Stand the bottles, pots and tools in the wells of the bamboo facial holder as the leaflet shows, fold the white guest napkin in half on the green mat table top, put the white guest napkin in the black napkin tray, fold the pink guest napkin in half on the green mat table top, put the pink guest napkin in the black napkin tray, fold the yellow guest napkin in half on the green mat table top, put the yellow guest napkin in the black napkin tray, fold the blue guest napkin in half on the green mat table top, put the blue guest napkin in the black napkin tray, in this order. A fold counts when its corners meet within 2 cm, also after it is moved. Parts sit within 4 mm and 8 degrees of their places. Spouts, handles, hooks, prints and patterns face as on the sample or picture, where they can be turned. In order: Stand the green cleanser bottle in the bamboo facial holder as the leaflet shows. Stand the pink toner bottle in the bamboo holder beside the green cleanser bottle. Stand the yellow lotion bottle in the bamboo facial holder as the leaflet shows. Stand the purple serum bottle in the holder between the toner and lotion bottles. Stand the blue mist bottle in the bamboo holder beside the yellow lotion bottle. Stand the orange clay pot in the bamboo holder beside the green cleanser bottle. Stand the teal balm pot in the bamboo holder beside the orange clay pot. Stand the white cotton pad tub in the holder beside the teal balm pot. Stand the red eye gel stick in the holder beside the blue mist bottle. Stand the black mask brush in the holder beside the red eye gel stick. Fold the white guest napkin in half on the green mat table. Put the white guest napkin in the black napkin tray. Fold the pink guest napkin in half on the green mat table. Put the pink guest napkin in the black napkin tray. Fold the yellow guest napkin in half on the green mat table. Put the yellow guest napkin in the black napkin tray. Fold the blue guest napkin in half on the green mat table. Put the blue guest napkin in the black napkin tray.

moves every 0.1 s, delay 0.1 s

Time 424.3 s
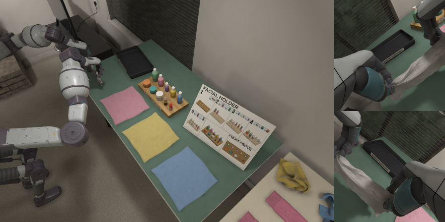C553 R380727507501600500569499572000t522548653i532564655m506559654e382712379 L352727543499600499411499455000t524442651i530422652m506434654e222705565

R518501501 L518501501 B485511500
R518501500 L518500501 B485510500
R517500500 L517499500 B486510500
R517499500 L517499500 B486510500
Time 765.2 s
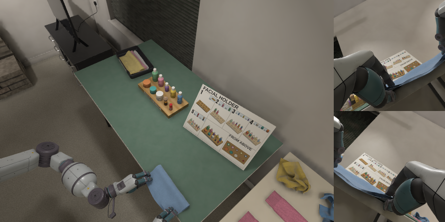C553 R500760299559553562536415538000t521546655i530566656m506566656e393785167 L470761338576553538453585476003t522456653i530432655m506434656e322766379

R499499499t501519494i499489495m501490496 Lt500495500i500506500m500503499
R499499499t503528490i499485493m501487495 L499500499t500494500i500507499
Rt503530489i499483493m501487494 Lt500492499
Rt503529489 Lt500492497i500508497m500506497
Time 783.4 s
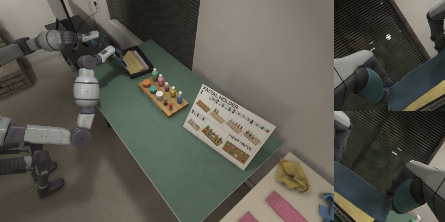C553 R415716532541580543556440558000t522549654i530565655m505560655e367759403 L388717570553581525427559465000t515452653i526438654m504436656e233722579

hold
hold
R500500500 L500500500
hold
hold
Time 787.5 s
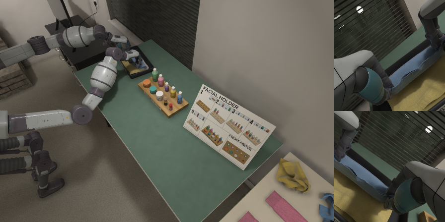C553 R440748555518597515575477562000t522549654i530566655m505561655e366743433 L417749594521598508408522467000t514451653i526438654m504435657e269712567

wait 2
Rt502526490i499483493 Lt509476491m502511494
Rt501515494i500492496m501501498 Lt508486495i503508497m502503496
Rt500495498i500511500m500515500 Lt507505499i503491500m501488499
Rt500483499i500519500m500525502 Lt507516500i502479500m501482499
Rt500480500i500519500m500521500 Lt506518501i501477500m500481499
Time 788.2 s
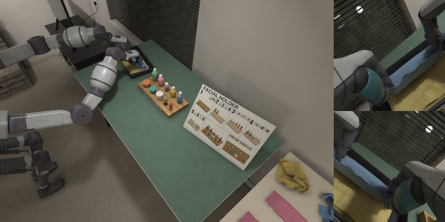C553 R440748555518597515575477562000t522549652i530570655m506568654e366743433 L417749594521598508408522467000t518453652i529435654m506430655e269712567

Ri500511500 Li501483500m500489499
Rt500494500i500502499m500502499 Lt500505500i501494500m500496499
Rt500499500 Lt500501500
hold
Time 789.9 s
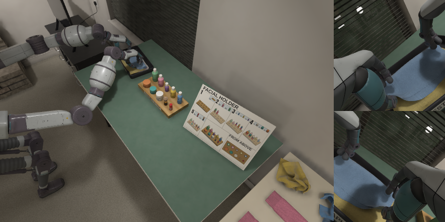C553 R438745554518597515575477562033t521531653i530584654m505584655e366743432 L415746593521598508408522467033t522469653i530415654m506415654e267711568

hold
R500500500
hold
hold
R498491499t500497500i500504500m500504500 L498491499t500504500i500496500m500496500
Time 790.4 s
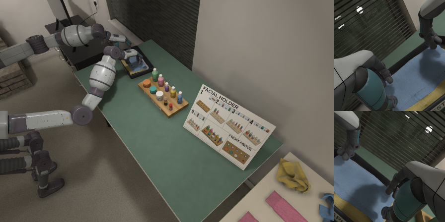C553 R438745554518597515575477562033t521531653i530584654m505584655e366743432 L415746593521598508408522467033t522469653i530415654m506415654e267711568

R495481498t500493500i500507500m500507500 L495481497t500507500i500493500m500493500
R490470495t500490500i500510500m500510500 L490470494t500510500i500490500m500490500
R485466491t500489500i500511500m500511500 L485465491500500499500t500511500i500489500m500489500e485486510
R480465488501500499500t500489500i500511500m500511500 L480465489t500512500i500489500m500489500e479487512
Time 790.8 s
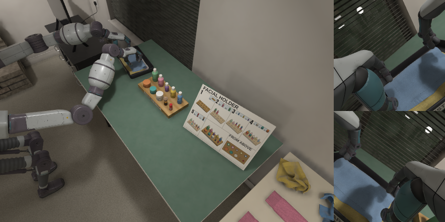C553 R435737553518597515575477562048t521524653i530592654m505592655e367741432 L413738592521597508408522467049t521476653i530407654m506407654e263707571

R476468486502500499500t500488500i500511500m500511500 L476469486501500498500t500512500i500489500m500489500e475488514
R474472485502500499500t500489500i500510500m500510500 L474472484501500498500t500511500i500490500m500490500e472492513
R473473484501500498500i500507500 L472473484500500498500
R471476483501500498500 L471475483500500498500
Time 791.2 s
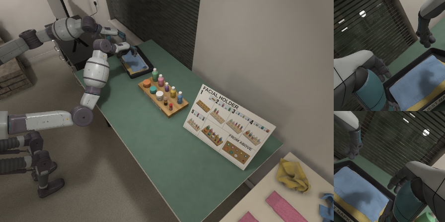C553 R427725548520596517574474562072t521512653i530604654m505604655e368742429 L404727587524597509409525467073t521489653i530395655m506395654e255704575

R468480482501500498500e503506489 L469479482501500497500
R466484481502500497500e502509487 L467484480501501496500
R465487480503500497500e500512486 L465487480501501496500
R464491480503500497500 L464490479501500496500
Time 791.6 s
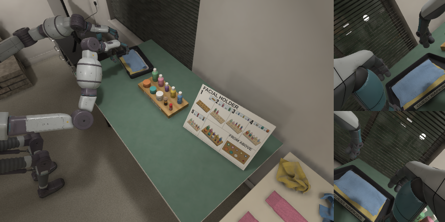C553 R414716541524595520573469561079t521508653i530608654m505608655e369744424 L392717580529595511410531468080t521492653i530392654m506392654e242703580

R464493480503500497500 L465492479502500496500e463501508
R466494481502500496500 L467494481501500496500
R470494482502500497500 L470494483501500496500
R477495486501500498500 L477496486500500497500
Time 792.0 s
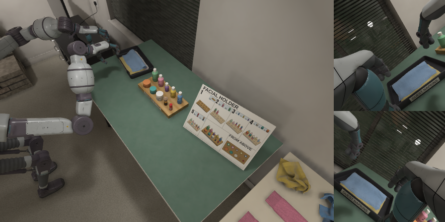C553 R399712532530592525571461559079t521508653i530608654m505608655e368752418 L376713571536593513413538468080t521492653i530392654m506392654e225705584

R483497491501500499500 L484497490500501498500
R491499496 L492499495
L497500499500500500500
hold
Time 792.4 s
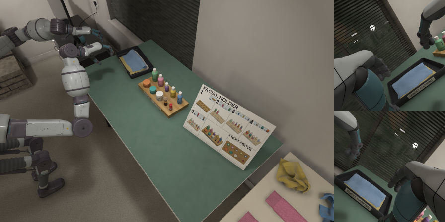C553 R393710529532591527570458558079t521508653i530608654m505608655e367753417 L371712568538591514414541469080t521492653i530392654m506392654e220705584

hold
hold
hold
hold
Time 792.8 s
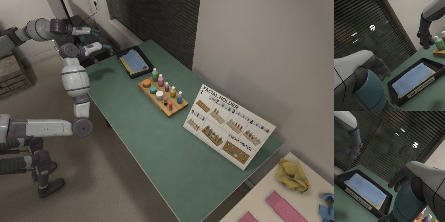C553 R393711529532591526570459558079t521508653i530608654m505608655e367753417 L371712568538591514414541469080t521492653i530392654m506392654e220705584

hold
hold
hold
hold
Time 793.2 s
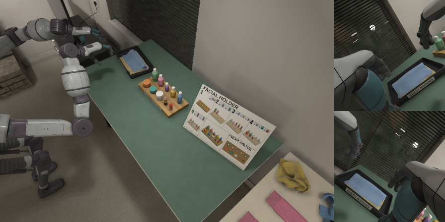C553 R393711529532591526570459558079t521508653i530608654m505608655e367753417 L371712568538591514414541469080t521492653i530392654m506392654e220705584

hold
hold
hold
hold
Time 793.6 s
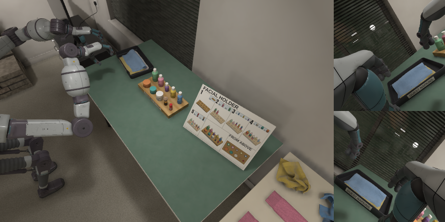C553 R393711529532591526570459558079t521508653i530608654m505608655e367753417 L371712568538591514414541469080t521492653i530392654m506392654e220705584

done
